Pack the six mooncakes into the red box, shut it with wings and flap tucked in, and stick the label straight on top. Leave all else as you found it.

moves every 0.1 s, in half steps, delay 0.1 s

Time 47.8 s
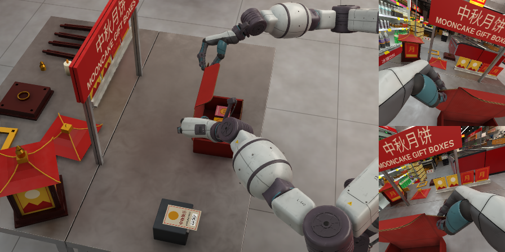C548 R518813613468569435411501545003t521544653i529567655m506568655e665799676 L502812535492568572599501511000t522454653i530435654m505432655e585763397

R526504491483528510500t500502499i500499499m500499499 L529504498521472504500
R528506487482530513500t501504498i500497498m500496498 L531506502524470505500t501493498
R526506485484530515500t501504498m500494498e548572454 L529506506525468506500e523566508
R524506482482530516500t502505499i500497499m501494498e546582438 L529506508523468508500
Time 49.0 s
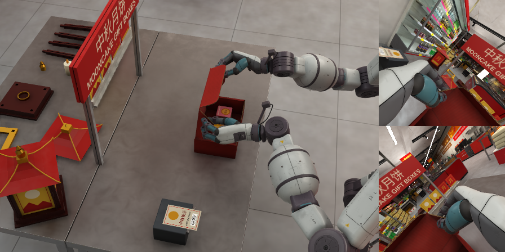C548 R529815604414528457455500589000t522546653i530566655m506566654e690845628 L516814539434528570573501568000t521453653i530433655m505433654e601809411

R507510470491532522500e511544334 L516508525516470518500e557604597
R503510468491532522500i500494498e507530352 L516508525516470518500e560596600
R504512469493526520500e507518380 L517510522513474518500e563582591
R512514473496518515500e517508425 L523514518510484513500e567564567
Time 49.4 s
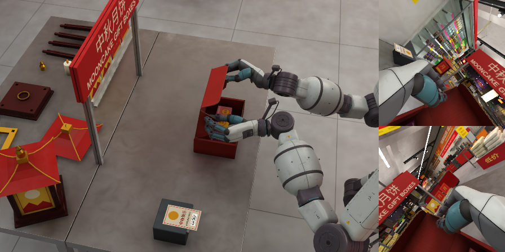C548 R531816600404513477477501597001t523546653i530568655m506567654e693855596 L519815543418512556556501583001t522453653i530431655m505433654e613830429

R522520476498510511500e530502473 L532520509506492508500e563546538
R528526481499502508500t498504498e537498512 L535526504504498505500
R531532484e543496538 L536532501502502503500
R530536487498496501500e544494542 L534538499501506502500e538510484
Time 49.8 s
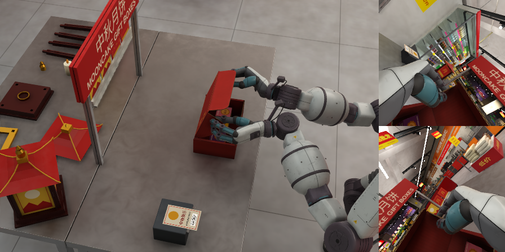C548 R536819597401505484484500599003t522546652i531568656m506568655e699856588 L525819543414506551551501586002t522453653i531431656m505431655e625840438

R527542490498494501500e545494524 L530540497501506502500e553518491
R526546491e544496505 L528544497501506502500t502494499e558520494
R522548493500494500500 L523546498
R518548494500494500500 L519548498500506500500
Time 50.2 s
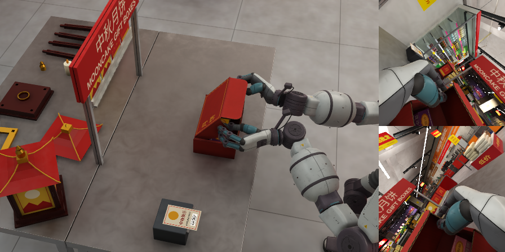C548 R543827596402504482482501598002t521545652i531568655m506568655e708854592 L532827541415504553553501585002t522454653i531431656m505432655e635843435

R513546498500494500500t501505499 L514544499500506500500
R508538497500496500500 L510534500
R503524498 L504522502500504500500
R500514497
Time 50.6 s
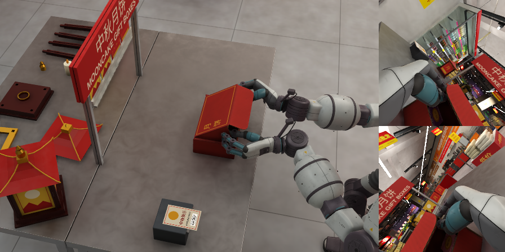C548 R546834596402503479479500598002t521545653i531567655m506567655e715854590 L535834540416503555555501584002t522454654i531431655m505433655e640844433

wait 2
Lt501496498i499505498m500502499
Lt500499500i500501500m500501500
Lt500501500i500499500m500499500
L501502504
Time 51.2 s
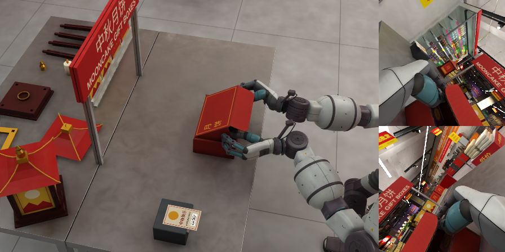C548 R546835596402503479479500598002t521545653i531567655m506567655e716854589 L535835540417503555555501583002t522455653i530431655m505433655e641844432

Lt500501500i500499500m500499500
Li500499500m500499500
Lt500504500i500496500m500496500
Lt500507500i500491499m500490499
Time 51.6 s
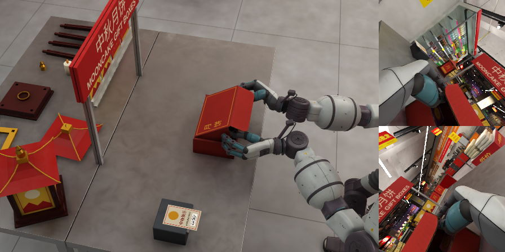C548 R546835596402503479479500598002t521544653i531567655m506567655e716854589 L535835540417503555556501583006t521456654i531429656m505431655e641844432

Lt500508499i499489498m501487499
Lt500504500i499491498m501489499
Rt502506499i499493498 Li500498500m501495500
R498504497 Li500502501m500502501
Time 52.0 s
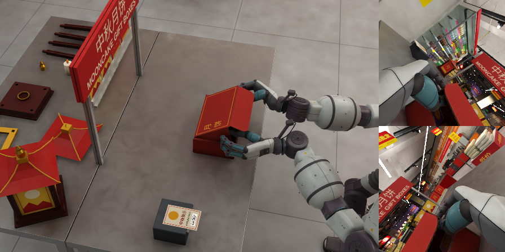C548 R546835596402503479479500598002t521544653i531566655m506567655e716854589 L535835541417503556556501583025t521463653i530418654m506418654e641844432

hold
L499500498i500502500
L500500497m500502500
L502500496i500501500e495496494
